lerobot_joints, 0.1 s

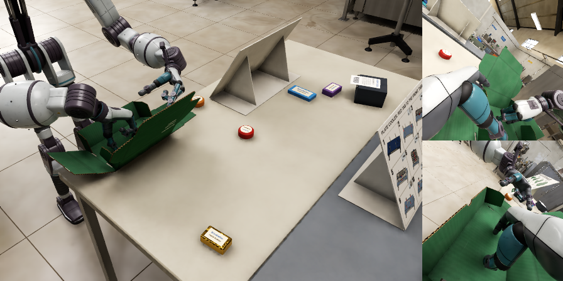R joints 40 27 -44 89 68 -70 -60, 622 -32 823, 12 1 -99, -5 100 0, 40, tips 21 16 153, 21 99 154, 8 54 91. L joints 7 22 -4 97 91 -45 11, 610 137 912, 5 -97 -24, -100 -5 0, 85, tips 21 14 152, 22 -130 153, 8 -54 93. Torso joints 568. Base. Camera 1503 -544 1618, -52 57 -63, 74 67 0
{"right_j1.pos": 39.7, "right_j2.pos": 26.6, "right_j3.pos": -44.5, "right_j4.pos": 88.7, "right_j5.pos": 68.4, "right_j6.pos": -70.3, "right_j7.pos": -60.3, "right_grip.pos": 34, "right_thumb_x.pos": 21.1, "right_thumb_y.pos": 16.1, "right_thumb_z.pos": 152.7, "right_index_x.pos": 21.0, "right_index_y.pos": 99.4, "right_index_z.pos": 154.0, "right_middle_x.pos": 8.5, "right_middle_y.pos": 54.4, "right_middle_z.pos": 91.1, "left_j1.pos": 7.1, "left_j2.pos": 22.0, "left_j3.pos": -4.3, "left_j4.pos": 97.3, "left_j5.pos": 90.5, "left_j6.pos": -45.3, "left_j7.pos": 10.8, "left_grip.pos": 72, "left_thumb_x.pos": 21.3, "left_thumb_y.pos": 13.8, "left_thumb_z.pos": 151.8, "left_index_x.pos": 21.7, "left_index_y.pos": -129.6, "left_index_z.pos": 152.8, "left_middle_x.pos": 8.3, "left_middle_y.pos": -54.4, "left_middle_z.pos": 93.5, "t1.pos": 568.4, "forward.pos": 0.0, "left.pos": 0.0, "turn_left.pos": 0.0}

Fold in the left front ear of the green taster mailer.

{"right_j1.pos": 39.6, "right_j2.pos": 26.5, "right_j3.pos": -44.7, "right_j4.pos": 88.4, "right_j5.pos": 68.1, "right_j6.pos": -70.2, "right_j7.pos": -60.4, "right_grip.pos": 36, "right_thumb_x.pos": 21.2, "right_thumb_y.pos": 14.5, "right_thumb_z.pos": 152.9, "right_index_x.pos": 21.8, "right_index_y.pos": 101.0, "right_index_z.pos": 154.6, "right_middle_x.pos": 8.5, "right_middle_y.pos": 54.3, "right_middle_z.pos": 90.7, "left_j1.pos": 7.5, "left_j2.pos": 20.4, "left_j3.pos": -5.2, "left_j4.pos": 95.4, "left_j5.pos": 90.3, "left_j6.pos": -44.5, "left_j7.pos": 8.6, "left_grip.pos": 72, "left_thumb_x.pos": 21.3, "left_thumb_y.pos": 13.8, "left_thumb_z.pos": 151.8, "left_index_x.pos": 21.8, "left_index_y.pos": -129.6, "left_index_z.pos": 152.4, "left_middle_x.pos": 8.7, "left_middle_y.pos": -54.7, "left_middle_z.pos": 93.6, "t1.pos": 567.9, "forward.pos": 0.0, "left.pos": 0.0, "turn_left.pos": 0.0}
